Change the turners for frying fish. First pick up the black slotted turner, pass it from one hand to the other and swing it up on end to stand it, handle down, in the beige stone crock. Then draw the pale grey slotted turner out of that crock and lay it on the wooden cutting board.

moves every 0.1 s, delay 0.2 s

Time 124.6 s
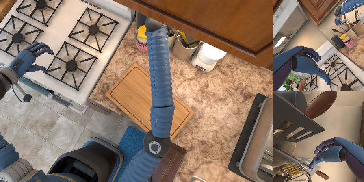C579 R551694384571569517494482598033t515518644i523565642m506566642r489566637e519693233 L402680319519591537458541419070t515501643i523416642m506416642r490415637e278704296

Rt500501500
R502499498t500504500i500496500m500496500r500496500
R505500497t500505500i500495500m500495500r500495500 L500498498
R509501496499501500500t500505500i500495500r500495500
R513503496t500505500i500495500m500495500r500495500
R514504496t500505500i500495500m500495500r500495500
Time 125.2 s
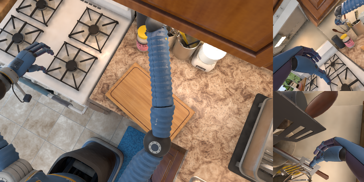C579 R552695384571568517494482598026t515521644i523562642m506562642r489563637e519693233 L402680319519591537458541419070t515501643i523416642m506416642r490415637e278704296

R515505496t500505500i500495500m500495500r500495500
R512504496t500505500i500495500m500495500r500495500
R508502496i500495500m500495500r500495500
R503500497t500504499i500495500m500495500r500495500
R501498498t500503499i500495500m500495500r500495500
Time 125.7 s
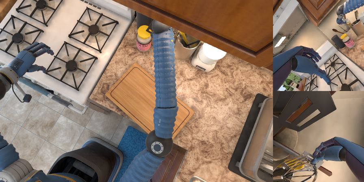C579 R559698383571569516495483598011t515528644i523554642m506555642r489555637e522695232 L402680319519591537458541419070t515501643i523416642m506416642r490415637e278704296

Rt500504499i500495500m500495500r500495500
Rt500499500i500498500m500495500r501500500
Rt500507500i499497498m500499499r501498499
Rt501518499i498493496m500498498r500497498
Rt502528496i497489494m500496496
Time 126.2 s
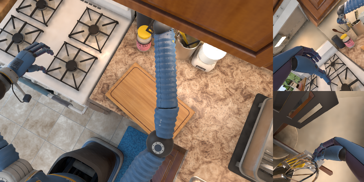C579 R559698383571568516495483598002t515531644i523548643m506548643r489550638e522696232 L402680319519591537458541419070t515501643i523416642m506416642r490415637e278704296

Rm500494496r500496498
Ri497488494
hold
hold
R496496498500500498500
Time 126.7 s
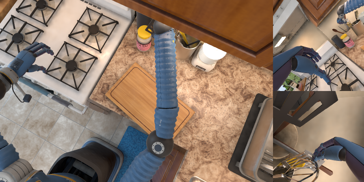C579 R559698383571569516495483598000t514534644i522548642m506549642r489550638e522696232 L402680319519591537458541419070t515501643i523416642m506416642r490415637e278704296

R490493499500499495500
R482488500499499492500e486495506
R476485501499499489500e482491508
R470482501499499487500
R470483501498498486500
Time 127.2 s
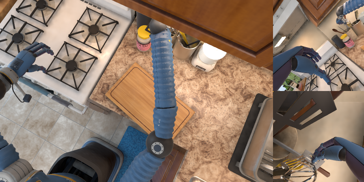C579 R554695383577562516492485599000t514534644i522548642m506549642r489550638e519692232 L402679319519591537458541419070t515501643i523416642m506416642r490415637e278704296

R470482502498498486500
R470483502499498486500
R471482501499498486500
R474482499499497486500e484492505
R480483498500493487500e495491498 L501498498
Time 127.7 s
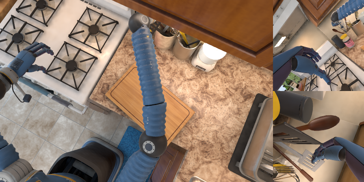C579 R539685385589541517486491599000t514535644i522548642m506549642r489550638e512686233 L402680319519591537458541419070t515501643i523416642m506416642r490415637e278704296

R487483495501490488500
R494485493501487488500 L502498498
R495487493502485488500
R494486492502485488500
R489488491501486487500
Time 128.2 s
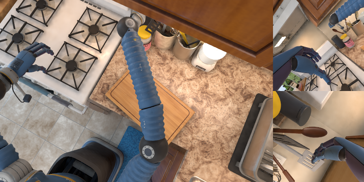C579 R531677385593522530471496596000t514535644i522548642m506549642r489550638e516681228 L402680318519591537458541419070t515501643i523416642m506416642r490415637e278703296

R483490490500488485500
R477493490500489484500e506493490
R474493489499490484500
R474493488499490484500 L500498498
R474490487498490484500
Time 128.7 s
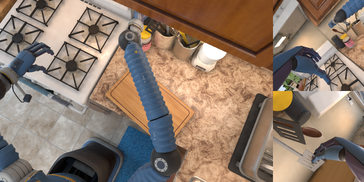C579 R523671383586498551449506586000t514534644i522548642m506549642r489550638e525677218 L402679319519591537458541419070t515501643i523416642m506416642r490415637e278704296

R473490486497490484500
R472488482497491486500
R473490477498492488500e501485486
R475494468500494491500e506488483
R476498461502497493500e511494482
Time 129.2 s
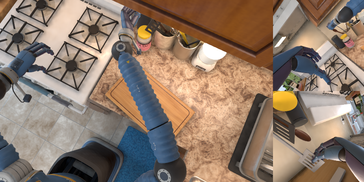C579 R505666376571477567439528574000t515535644i522549642m506549642r489549637e528668208 L402679319519591537458541419070t515501643i523416642m506416642r490415637e278704296

R478502458503498496500e513498483
R479503459502499497500
R486502463497500499500
R493502469492500501500
R501502476487501504500
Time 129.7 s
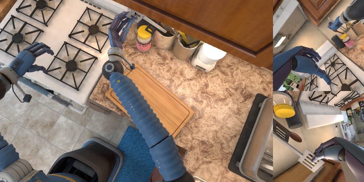C579 R492667357564469570438533571000t515535644i522549642m506549642r489549637e535664196 L402679319519591537458541419070t515501643i523416642m506416642r490415637e278704296

R505503481484501506500
R508502484482502506500
R509503484481502506500e495490491
R509502484481501507500e500497496
R510504485481501507500e500499499
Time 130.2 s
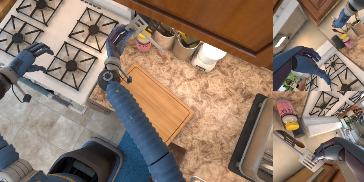C579 R493670347566490574436544563000t515535644i522549642m506549642r489549637e531654186 L402679318519591537458541419070t515501643i523416642m506416642r490415637e278704296

R508501485482502507500e497498501
R507503484481502507500e499502505
R507503485481501507500e500505508
R508504486481501507500e500506511
R509504486481501506500e499507513
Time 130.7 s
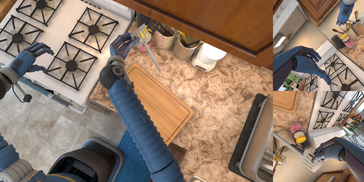C579 R498675339567526570431556546000t515535644i522550642m506549641r489548637e532653184 L402679319519591537458541419070t515501643i523416642m506416642r490415637e278704296

R509503486481502506500e497507515
R509504486481502506500e496507517
R509504487482502506500e494507518
R509503487482502506500e493506518
R509505487481502506500e493508520
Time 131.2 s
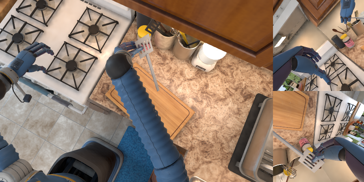C579 R502679331563555555424560527000t515535644i522550642m506549641r489548637e532656188 L402679319519591537458541419070t515501643i523416642m506416642r490415637e278704296

R509504487481502506500e491507521
R509506487482502506500e491508522
R507512488483501504500e492509521
R503518490485499500500e493509520
R497528492488496496500e495509517
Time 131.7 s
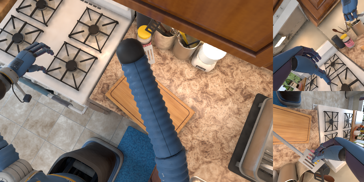C579 R505683324557575534418557511000t515535644i522550642m506549641r489548637e530658194 L402680319519591537458541419070t515501643i523416642m506416642r490415637e278704296

R493537493490493494500t501523497i498486493m500495498r500499500e497510515
R491543494492492492500e497510514
R489543494493491491500e497510514
R488543494493491491500e496509515
R489544494493491492500e495509516
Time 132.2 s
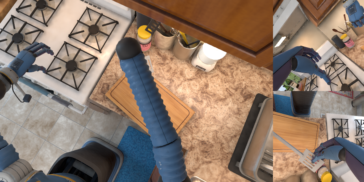C579 R503703320560576523424564489000t515535644i524550642m506549642r489549637e529663201 L402680319519591537458541419070t515501643i523416642m506416642r490415637e278704296

R488544494493491492500e494510517
R489544494493491492500e493512519
R489542494493491492500e492511519
R490539495494492492500e491511519
R492528495495494494500e492509516
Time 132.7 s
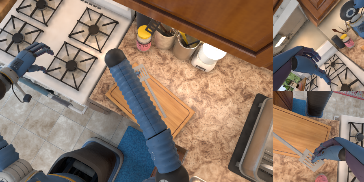C579 R497724318567570524436571471000t515535644i524550642m506549642r489549637e528666206 L402680319519591537458541419070t515501643i523416642m506416642r490415637e278704296

R495518496497496497500e494507513
R499507497
R500502498499499499500
R501499498499500500500
R500499499
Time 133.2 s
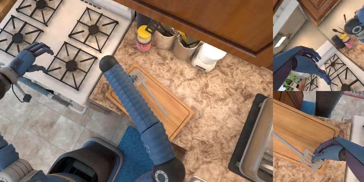C579 R494738317571566526446574460000t515535644i524550642m506549642r489549637e526668210 L402679319519591537458541419070t515501643i523416642m506416642r490415637e278703296

hold
R500500497501500499500
R501503494
R501508490503500498500
R500514487504500498500
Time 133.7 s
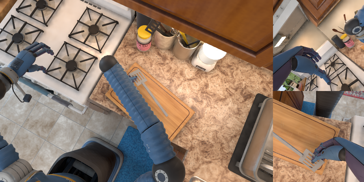C579 R494738317571566526446574459000t515535644i524550642m506549642r489549637e526669211 L402680319519591537458541419070t515501643i523416642m506416642r490415637e278704296

R500517486504499498500e504502497
R500516488503499498500
R500512492
R500507496
R501503498
